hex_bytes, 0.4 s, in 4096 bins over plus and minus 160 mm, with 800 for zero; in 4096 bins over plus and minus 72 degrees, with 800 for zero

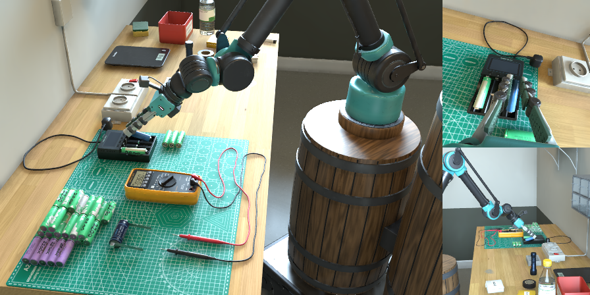R -241 752 1201, -72 69 8, 11 0 99, 17. Camera 813, 1 56 83, 100 -1 0

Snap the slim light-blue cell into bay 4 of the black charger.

7847FD8197FF7247FFFFD
